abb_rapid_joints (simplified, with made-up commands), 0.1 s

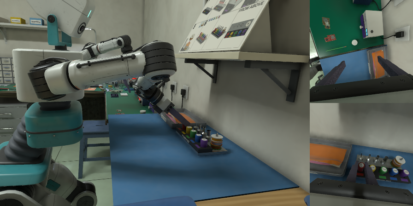R joints 106 32 -114 119 -136 79 106, 560 -138 56, 76 -11 -64, -14 -99 0, 24. L joints 121 56 -96 116 97 -87 -38, 465 222 169, 37 -5 -93, 92 -13 37, 128. Torso joints 208. Base. Camera 111 -880 326, 37 91 -21, 93 -37 4
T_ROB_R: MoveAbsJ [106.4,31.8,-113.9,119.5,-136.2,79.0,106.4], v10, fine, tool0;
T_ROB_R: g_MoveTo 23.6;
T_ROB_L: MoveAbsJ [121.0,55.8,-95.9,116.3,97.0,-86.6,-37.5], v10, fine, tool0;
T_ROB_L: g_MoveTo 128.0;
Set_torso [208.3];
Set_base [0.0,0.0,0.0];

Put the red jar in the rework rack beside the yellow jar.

T_ROB_R: MoveAbsJ [106.0,31.9,-114.0,119.5,-136.6,79.0,106.6], v20, fine, tool0;
T_ROB_R: g_MoveTo 18.2;
